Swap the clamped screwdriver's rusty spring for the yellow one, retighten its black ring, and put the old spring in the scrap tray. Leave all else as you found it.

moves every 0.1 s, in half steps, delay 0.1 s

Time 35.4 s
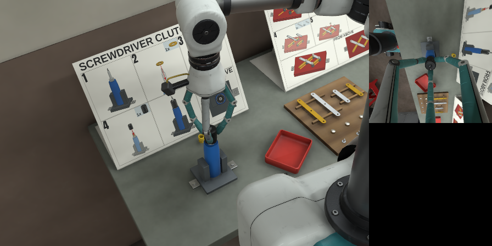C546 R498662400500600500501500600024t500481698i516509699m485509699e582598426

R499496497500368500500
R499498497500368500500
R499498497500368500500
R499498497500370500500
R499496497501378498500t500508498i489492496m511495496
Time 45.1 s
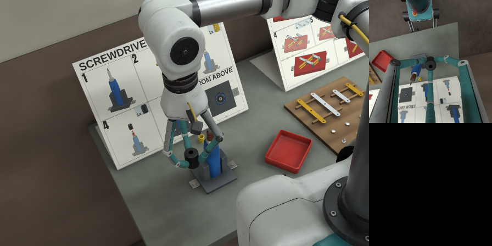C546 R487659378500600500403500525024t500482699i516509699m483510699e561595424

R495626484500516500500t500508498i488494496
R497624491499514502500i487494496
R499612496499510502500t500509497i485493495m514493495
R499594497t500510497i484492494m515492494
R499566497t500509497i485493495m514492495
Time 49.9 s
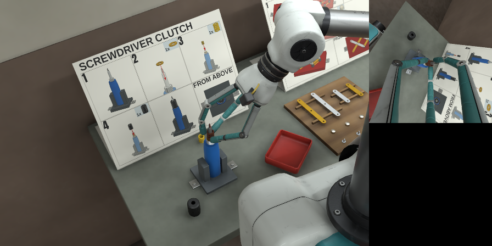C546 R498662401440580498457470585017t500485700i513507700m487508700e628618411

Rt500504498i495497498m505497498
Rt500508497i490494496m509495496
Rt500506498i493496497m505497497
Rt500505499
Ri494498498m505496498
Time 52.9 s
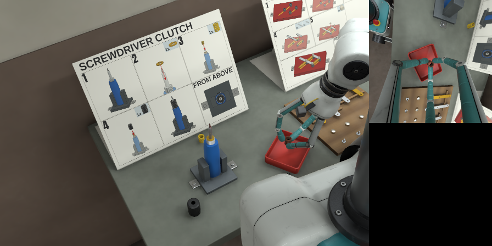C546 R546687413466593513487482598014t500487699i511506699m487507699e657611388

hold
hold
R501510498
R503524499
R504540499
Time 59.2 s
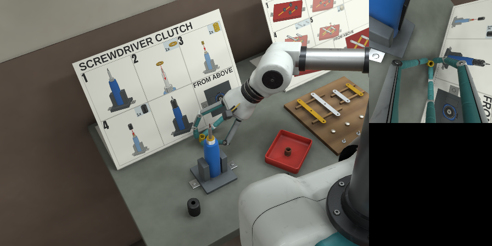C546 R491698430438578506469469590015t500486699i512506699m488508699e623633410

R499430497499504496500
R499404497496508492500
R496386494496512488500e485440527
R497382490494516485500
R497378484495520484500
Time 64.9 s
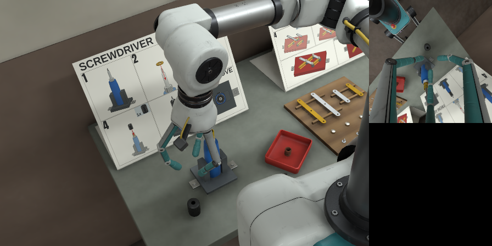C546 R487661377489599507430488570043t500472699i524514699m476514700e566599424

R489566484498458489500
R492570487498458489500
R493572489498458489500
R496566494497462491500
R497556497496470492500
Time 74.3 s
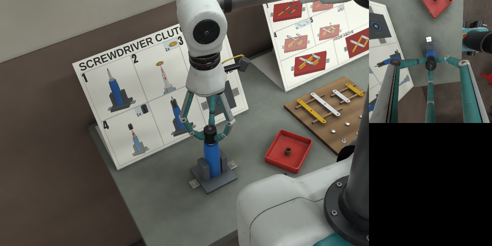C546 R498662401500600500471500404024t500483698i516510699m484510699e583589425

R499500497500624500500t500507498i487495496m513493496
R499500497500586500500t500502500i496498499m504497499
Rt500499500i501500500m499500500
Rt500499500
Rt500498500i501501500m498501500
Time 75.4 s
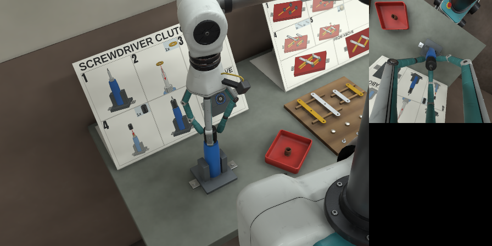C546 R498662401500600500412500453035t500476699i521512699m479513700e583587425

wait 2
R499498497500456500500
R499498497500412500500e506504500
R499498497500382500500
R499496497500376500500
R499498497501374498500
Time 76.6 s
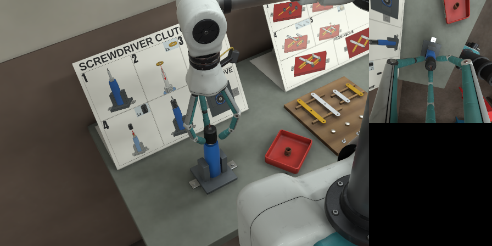C546 R498662401500600500533500406038t500475700i521513699m478513700e583591425

R499498496500372500500
R499498497500372500500
R499498497500374500500
R499498497500374500500
R499498497500372500500
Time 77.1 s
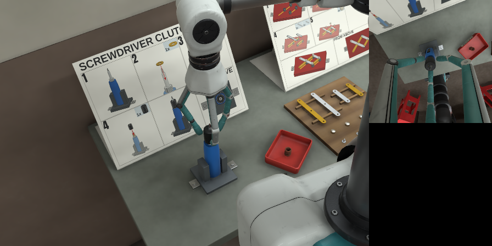C546 R498662401500600500597500476038t500475700i521513699m478513700e582593425

R499498497500372500500e506502500
R499498497500372500500
R499496497500374500500
R499498497500374500500
R498498499500372500500
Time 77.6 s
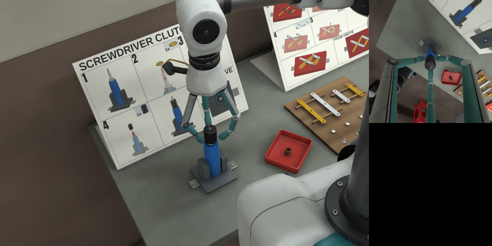C546 R498662400500600500573500568038t500475700i521513699m478513700e582594425

R499498497500372500500
R499498497500372500500
R499498497500374500500
R499498497500374500500
R499498497500372500500e506500500
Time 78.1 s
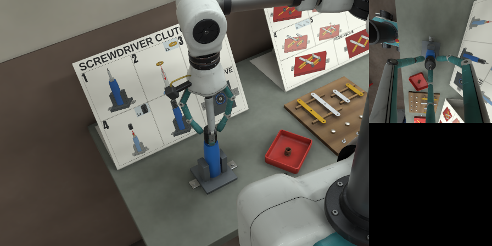C546 R498662401500600500482500598038t500475700i521513699m478513700e582596426

R499498496500372500500
R499498497500372500500
R499498497500378500500t500503500i498499500m502498500
R499498497500402500500t500506500i497498500m504497500
R499498496500430500500i497498500m504497500
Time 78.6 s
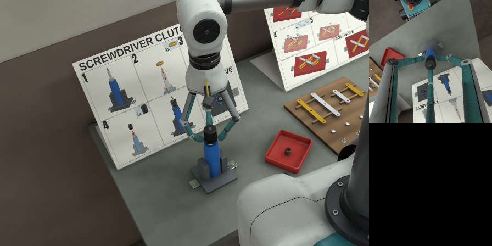C546 R498662401500600500408500540036t500476700i521513699m479512700e582597426

R499498496501462498500t500506500i497498500m504498500
Rt500506500i497498500m504498500
Rt500501500i497498501m501500500
Rt500503499i498499500m503498499
Rt500509497i493495497m509495497
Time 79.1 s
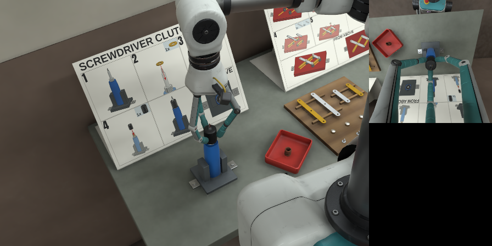C546 R498662400501600500400501509026t500481700i517510700m483510700e582597426

R499498497500508500500t500511496i490494495m512493495
R499498497500546500500i490494496m512493496
R499498497502588501500
R499498497502618501500m510492496
R499498497500628500500i489496497e506492500
R498498499500630500500
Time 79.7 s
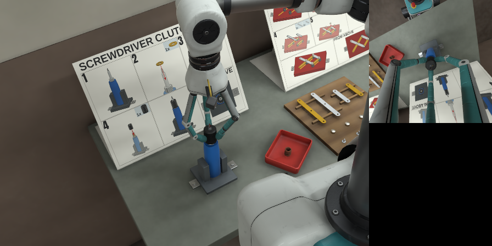C546 R498662400500600500414500550024t500483699i517509699m484510699e582597426

R498498499500630500500
R498496499502630501500t500510497i488495496m510491496
R498498499502630501500t500512497i486495496m511490496
R498498499500632500500t500513496i485494495m513489495
R498498499500632500500t500514496i484494495e504492499
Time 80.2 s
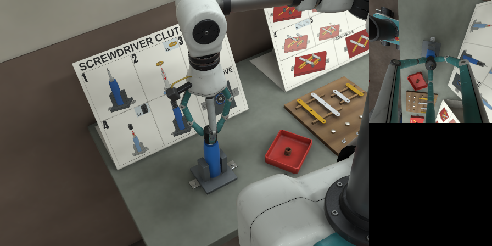C546 R498662400500600500497500600024t500482699i517509699m484509699e582596426

R501498498500632500500i485494495m514489495
R501498498502630501500
R501498498500630500500m515489494
R501498498500630500500
R501498498500632500500
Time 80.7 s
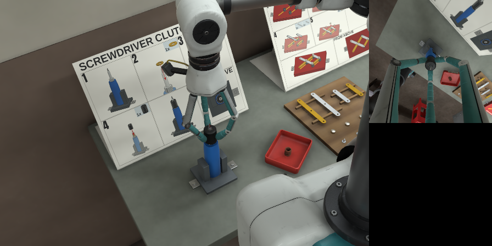C546 R498662400500600500584500555024t500482699i516509699m484509699e582594426

R501498498501632498500e503488499
R501498498501630498500
R501498498501630498500
R501498496500630500500
R501498496500630500500
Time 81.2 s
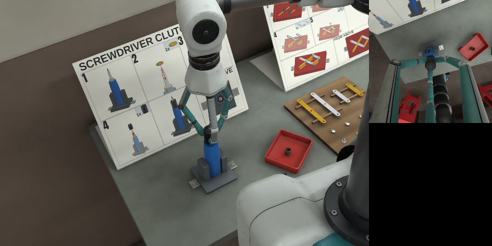C546 R498662400500600500590500457024t500482699i515509699m483509699e583592425

R499498496500630500500e501488498
R499498496501632498500
R499498497501632498500i487493495
R499498497500632500500t500512496i488494496m513490495
R499498497500630500500t500511497i490494497m512491496
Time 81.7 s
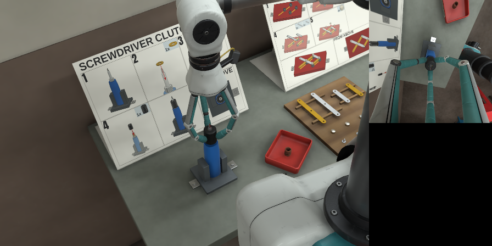C546 R498662400500600500511500401023t500482699i515509699m483509699e583590425

R499498497500630500500i490495497m511491496
R499498497500630500500t500510497i491495497m510491496e501488498
R499498497500624500500t500507498i493496497m508493497
R499498497500586500500t500502499i497499499m503498499
Rt500499500i500501500m499500500
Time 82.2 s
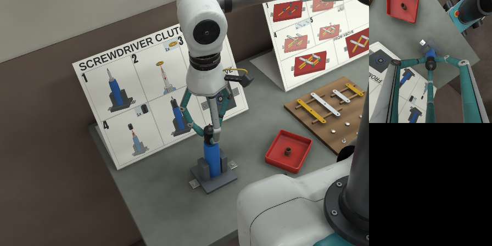C546 R498662400500600500422500438024t500482699i517509699m483509700e583587425

Rt500499500i500501500m499501500
Rt500498500i501501500m498500500
R499498497t500498500i502501500m498501500
Rt500495500i504503500m496502500
Rt500495500i503502500
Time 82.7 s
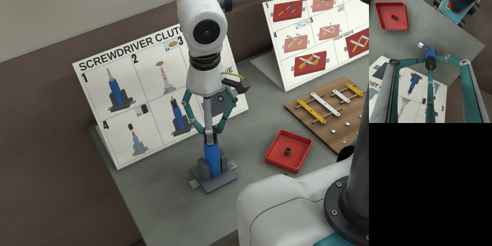C546 R498662400500600500412500453031t500479699i519511699m481511700e583587425

hold
hold
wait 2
R499498497500456500500
R499498497500410500500
R499498497500380500500
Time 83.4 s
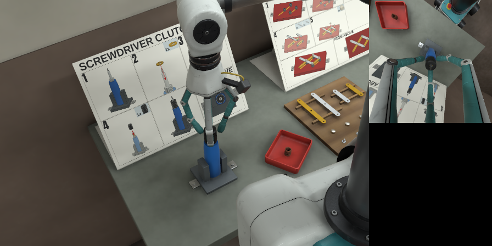C546 R498662400500600500415500447038t500475699i522512699m478512700e583587425

R499498497500372500500e500510500
R499498497502370501500
R499498496502370501500
R499498496500370500500
R499498497500370500500
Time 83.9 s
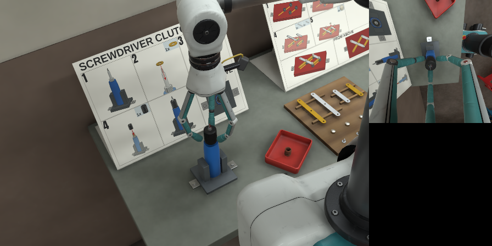C546 R498662400500600500496500400038t500475699i522512699m478512700e583589425

R498498499500370500500
R499498497502370501500e500508500
R499498497500370500500
R499498496500368500500
R499498497500370500500
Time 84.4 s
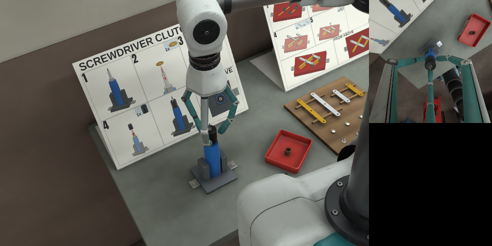C546 R498662400500600500583500444038t500475699i522512699m478512700e583592425

R499498497500370500500
R499498497500370500500e506502500
R499498497500370500500
R499498497500370500500
R499498497500368500500
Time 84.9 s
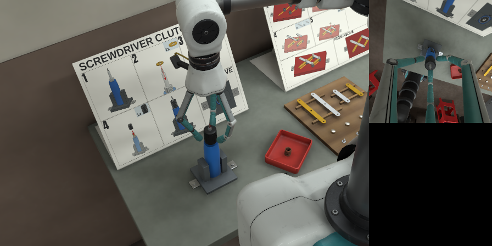C546 R498662400500600500591500541038t500475699i522512699m478512700e582593425

R499498497500368500500
R499498497500370500500
R499498497500370500500
R499498497500370500500
R499498497500370500500
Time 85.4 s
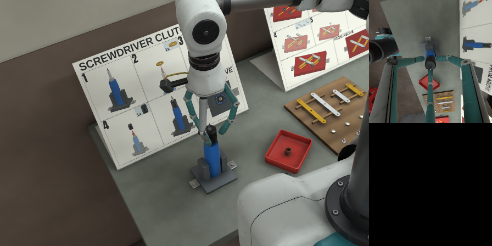C546 R498662400500600500513500599038t500475699i522512699m478512700e582596425

R499498497500370500500e508502501
R499498497500370500500
R499498497500370500500t500503500i498499500m503499500
R499498497500370500500t500505500i496498500m505497500
R499498497500376500500t500505500i496498500m505497500
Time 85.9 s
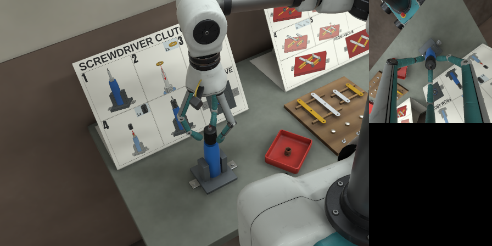C546 R498662400500600500422500563036t500475699i521512699m478512700e582596426

R499498497500414500500t500505500i496498500m505497500
Rt500505500i496498500m505497500
R499498497501488498500t500500499i500499500m501500500
Rt500504498i495496498m507497497
Rt500509497i489492496m513494495
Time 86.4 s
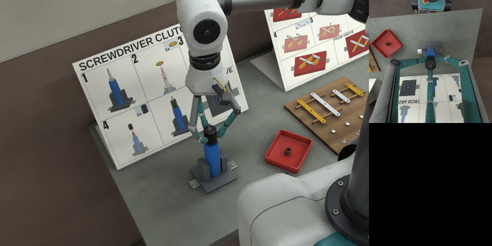C546 R498662400500600500400500510026t500481700i517511700m483509700e582598426

R499498497500506500500t500513496i485490494m517492493
R501498498500544500500
R499498497500588500500t500508498i490493496m511495496
R499498496500618500500e506494500
R499498496502628501500m510493497
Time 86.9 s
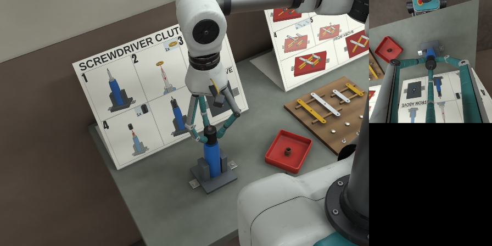C546 R498662401500600500406500533024t500482699i517510699m485509699e582598426

R499498496502630501500
R499498497500630500500
R499498497500630500500i488493496m511492496
R499498497500630500500i488494496m510493496e504492499
R497498497500632500500
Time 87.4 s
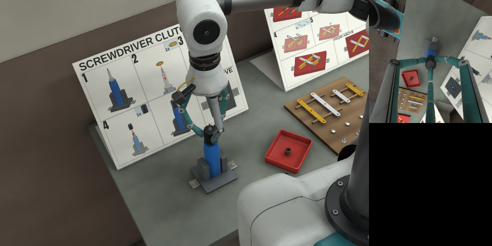C546 R498662400500600500477500597024t500482699i517509699m485509699e582596426

R499498497500632500500
R498498499500632500500
R498498499502630501500
R499498497502630501500
R499498497500630500500e504490499
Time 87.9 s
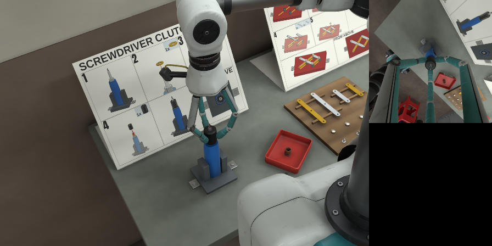C546 R498662400500600500571500570024t500481699i516510699m484508699e582595425

R498498499500630500500t500510497i487493495m513492495
R498498499501630498500t500508498i489494497m510494497
R501498498501632498500
R501498498500632500500t500509497i488493496m512493495
R501498498500630500500t500511497i487492495m514492495
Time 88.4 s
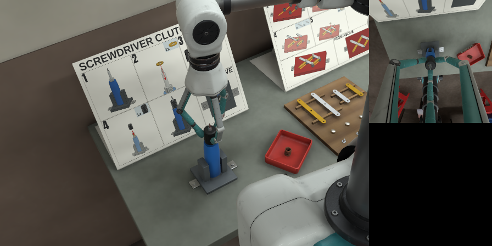C546 R498662400500600500597500477024t500481699i516510699m484508700e582593425

R501498498500630500500t500512496i485491494m516491494e505486497
R501498498501630498500
R501498498501630498500
R501498498500630500500
R501498498500632500500
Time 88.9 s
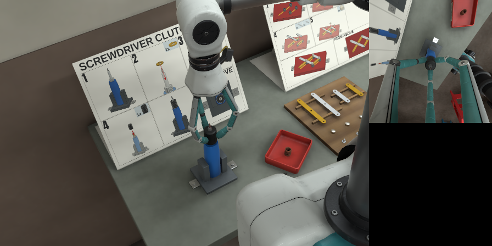C546 R498662400500600500531500405023t500482699i515510699m484508699e583590425

R501498498500632500500
R501498498501630498500
R501498498501630498500
R499498496500622500500t500508498i489492496m512493496e503488499
R499498496500586500500t500503500i496497499m504497499
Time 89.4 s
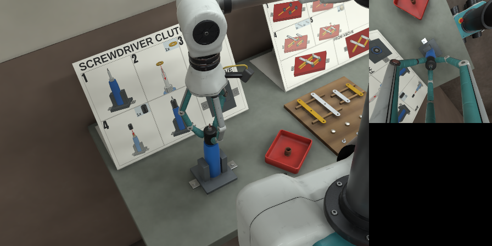C546 R498663401500600500435500424023t500483698i516510699m484509699e583589425

Rt500499500i500501500m499500500
Rt500499500i501501500m499500500
Rt500498500i501501500m498501500
Rt500498500i502501500
Rt500496500i503502500m497501500
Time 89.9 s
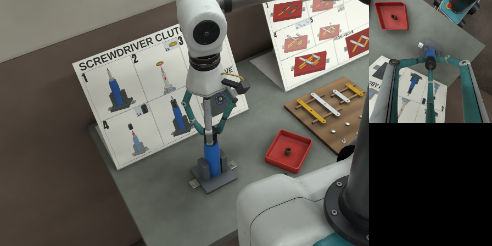C546 R498662400500600500412500453029t500480699i518511699m482510700e583587425

Rt500498500m497501500
Rt500498500i502501500m497502500
hold
Rt500498500i501500500
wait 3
R499498497500458500500
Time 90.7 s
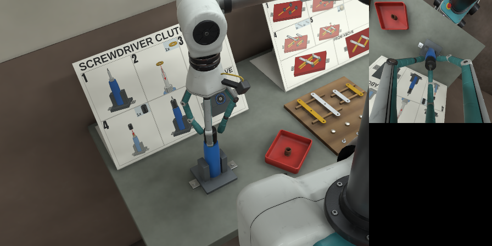C546 R498663400500600500412500453038t500475699i521513699m478512700e583587425

R499498497500414500500
R499498497500382500500
R499498497500374500500
R499498497500374500500e502510501
R499500497500374500500
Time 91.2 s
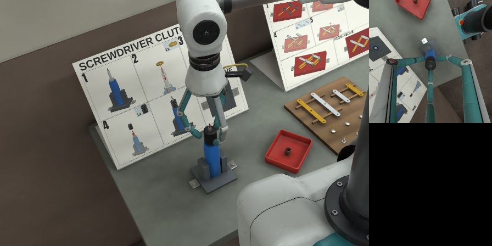C546 R498662400500600499456500410038t500475699i521513699m478512700e583589425

R499498497502372501500
R499498497502372501500
R499498497500372500500
R499498497500374500500e502508501
R499498497500374500500
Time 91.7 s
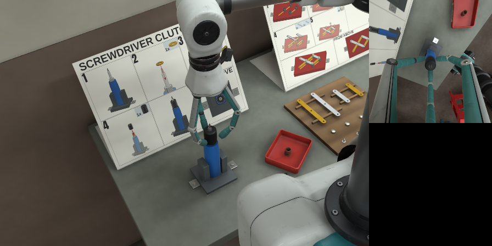C546 R498663400500600500551500414038t500475699i521513699m478512700e582592425

R499498497500372500500
R501498498500372500500
R499498497500372500500
R499498497500374500500e508504501
R499498497500374500500
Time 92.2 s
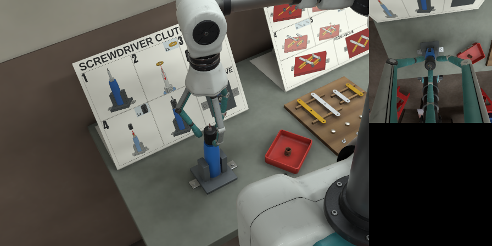C546 R498663400500600500600500496038t500475699i521513699m478512700e582594425

R499498497500374500500
R499498497500372500500
R499498497500372500500
R499498497500372500500
R499498497500372500500
